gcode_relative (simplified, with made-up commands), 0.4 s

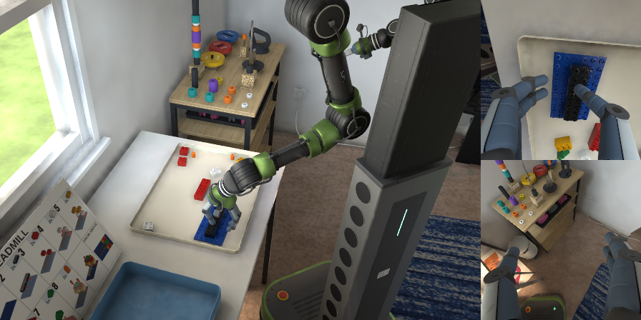R 512 -274 328, 72 1 -69, 1 -100 0, 126, tips 0 -75 146, 12 74 147, -12 74 147. L 132 436 58, -1 1 -100, 66 75 0, 40, tips 0 29 146, 12 -28 147, -12 -27 147. Base. Camera -812 876 1166, 69 -36 -63, -44 -90 4

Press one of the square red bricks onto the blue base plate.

T2 G91 G1 X0.0 Y1.0 Z-1.0 A0.0 B0.0 C0.0 S39.7
